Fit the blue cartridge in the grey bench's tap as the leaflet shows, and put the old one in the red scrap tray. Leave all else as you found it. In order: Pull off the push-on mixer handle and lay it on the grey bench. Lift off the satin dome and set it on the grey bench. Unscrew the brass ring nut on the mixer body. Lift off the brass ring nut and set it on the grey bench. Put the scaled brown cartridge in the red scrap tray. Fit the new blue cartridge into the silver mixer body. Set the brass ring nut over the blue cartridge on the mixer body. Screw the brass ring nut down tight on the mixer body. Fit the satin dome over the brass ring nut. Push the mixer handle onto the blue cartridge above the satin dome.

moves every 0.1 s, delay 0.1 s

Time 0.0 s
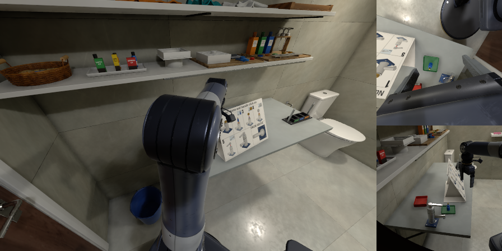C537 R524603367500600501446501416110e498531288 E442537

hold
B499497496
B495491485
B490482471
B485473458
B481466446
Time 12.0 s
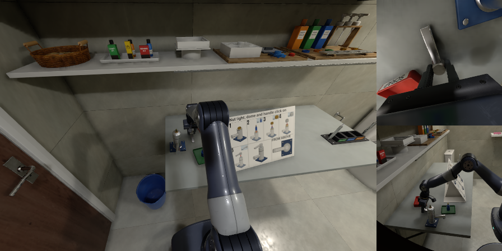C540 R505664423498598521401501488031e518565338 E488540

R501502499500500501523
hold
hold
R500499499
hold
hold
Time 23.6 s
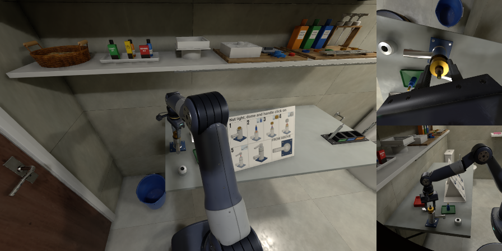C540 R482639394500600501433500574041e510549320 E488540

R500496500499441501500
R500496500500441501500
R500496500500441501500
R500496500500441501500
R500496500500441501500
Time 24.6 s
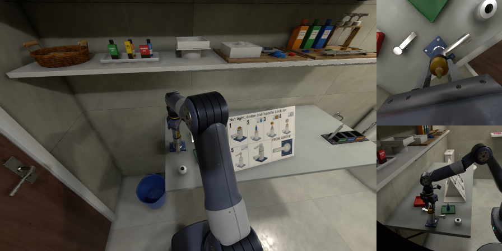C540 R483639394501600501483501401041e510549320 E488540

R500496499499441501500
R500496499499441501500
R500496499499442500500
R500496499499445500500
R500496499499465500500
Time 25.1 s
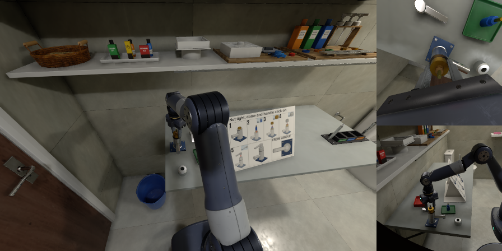C540 R482639394500600501587500450041e510549320 E488540

R500496499499488500500
hold
hold
R500496499499500500511
hold
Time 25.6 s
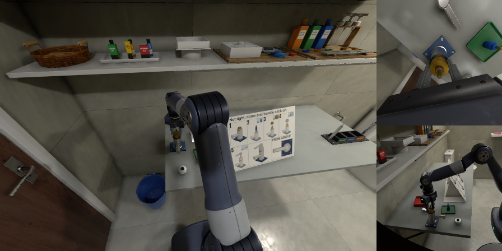C540 R482639394500600500595500469041e510549320 E488540

hold
hold
R501501499500505500500
R501500499500525499500
R501500499500547499500
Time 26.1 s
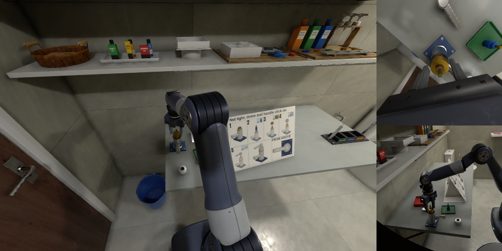C540 R482638394500600500592500461052e510549320 E488540

R501501500501557500500
R502501500501559500500
R501500499500559499500
R501500499500559499500
R501500499500559500500
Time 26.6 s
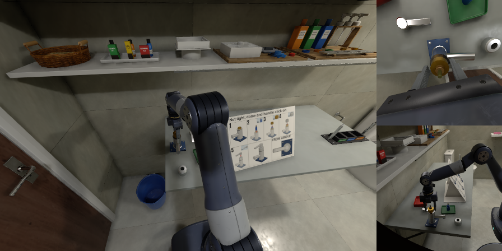C540 R482638394500600500521500402052e510549320 E488540

R501500499500559500500
R501500499500559500500
R501500499500559499500
R501499499500559499500
R500499499500559500500
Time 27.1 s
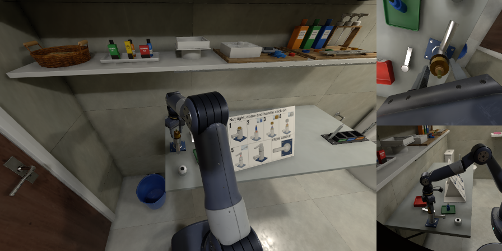C540 R483639394500600500422500438052e510549321 E488540

R500499500501560500500
R501499500501559499500
R501499499500558499500
R501499499500558500500
R501499499500560500500
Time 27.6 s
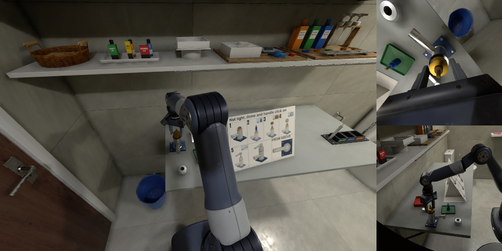C540 R482639394500600500415500553052e510549321 E488540

R501499499500560500500
R501500499501558499500
R501500499501558499500
R500499499500559500500
R501499499500555500460
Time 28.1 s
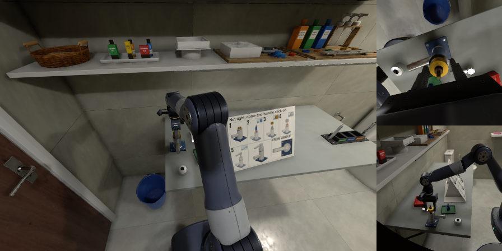C540 R482639394500600500511500599052e510549321 E488540

R501499499500534500460
R501499499500512500460
R501499500501502500460
R501499500501495500490
R501499500500475500490
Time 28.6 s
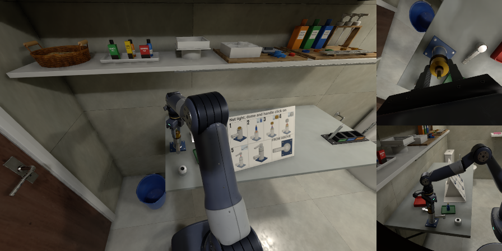C540 R482639394500600500550500587041e510549321 E488540

R501498500500453500490
R501498500500443500500
R501497500500440501500
R501497500500440501500
R501496500500440501500
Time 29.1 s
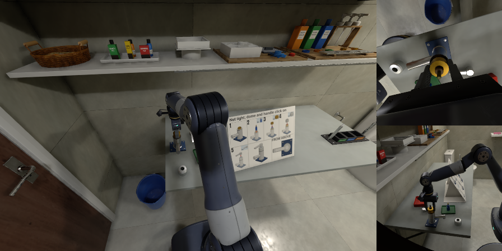C540 R482639394500600500462500592041e510549320 E488540

R501496500500441501500
R501496500500441501500
R501496500500440501500
R501496500500441501500
R501496500500441501500
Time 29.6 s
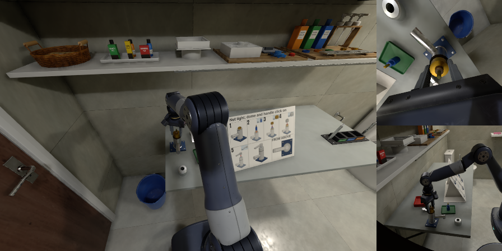C540 R483639394500600500400500506041e510549320 E488540

R500496500500440501500
R500496500499441501500
R500496500499441501500
R500496500500441502500
R500496500499440502500
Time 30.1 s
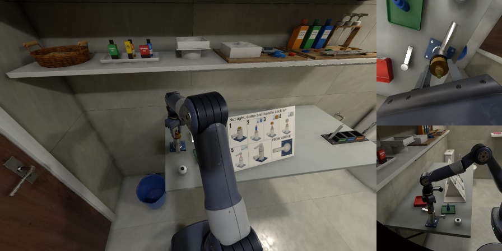C540 R483639394501600500441501419041e510549320 E488540

R500496500499440501500
R500496500499440501500
R500496500499440501500
R500496500499441501500
R501496500499441501500
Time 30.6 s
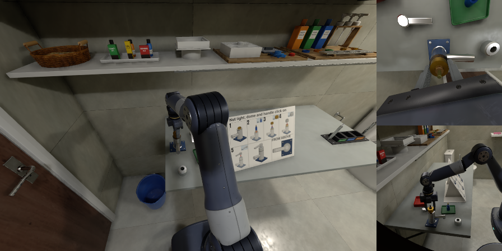C540 R482639394500600500557500418041e510549320 E488540

R501496500499445501500
R501496500500465500500
hold
hold
hold
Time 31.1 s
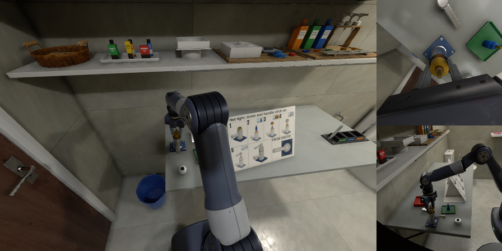C540 R483639394500600500595500468041e510549320 E488540

R500496500500500500511
hold
hold
hold
R501500499500513500500
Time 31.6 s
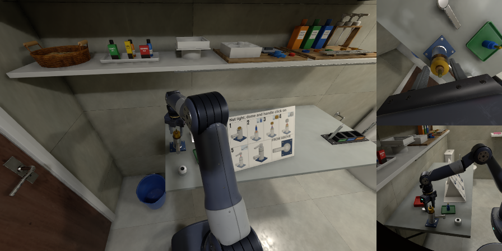C540 R482638394500600500595500468052e510549320 E488540

R501500499500537500500
R501501499501553499500
R501501499501558499500
R501500499500559500500
R501499499500559500500
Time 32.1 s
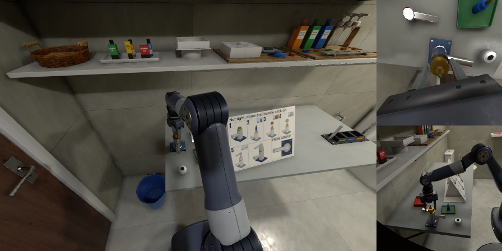C540 R482638394500600500532500405052e510549320 E488540

R501500499500559499500
R501500499500559499500
R501500499500559500500
R501499499501559500500
R501499499501559499500
